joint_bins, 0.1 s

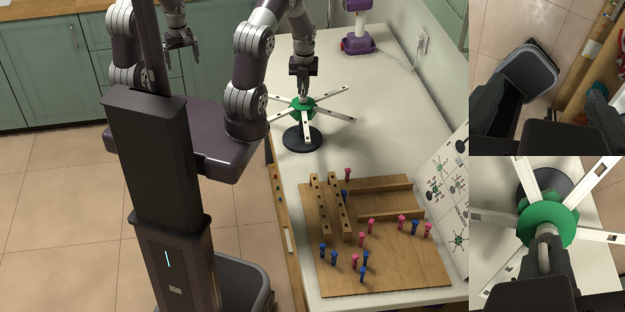R joints 7 23 30 95 0 32 160, 438 -233 233, -1 0 -100, -24 97 0, 11. L joints 5 16 26 105 0 34 35, 412 220 273, 0 0 -100, 64 -77 0, 94. Torso joints 833. Base. Camera -1031 -707 1363, 65 34 -68, 40 -91 -7

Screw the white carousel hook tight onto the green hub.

128 128 128 128 128 128 128 0 128 128 128 128 128 128 128 255 128 128 128 128
